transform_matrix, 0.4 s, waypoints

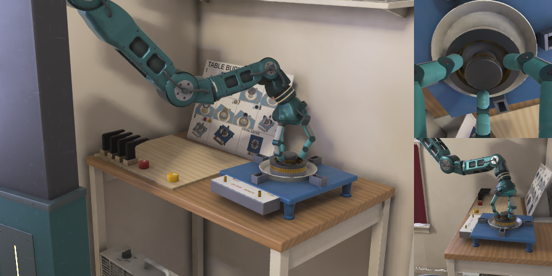R 524 -329 122, 0 -1 -100, -35 94 -1, 58, tips 0 -37 152, 33 19 152, -32 18 152. Base. Camera -923 -949 646, 81 50 -29, 52 -85 0
matrix: -0.935 -0.354 0.004 0.524 -0.354 0.935 -0.007 -0.329 -0.001 -0.008 -1.000 0.122; gripper: 0.058; thumb: 0.000 -0.037 0.152; index: 0.033 0.019 0.152; middle: -0.032 0.018 0.152
base: 0.000 0.000 0.000

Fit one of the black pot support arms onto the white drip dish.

matrix: -0.932 -0.362 0.004 0.523 -0.362 0.932 -0.007 -0.326 -0.001 -0.008 -1.000 0.143; gripper: 0.046; thumb: 0.000 -0.031 0.152; index: 0.028 0.017 0.152; middle: -0.029 0.016 0.152
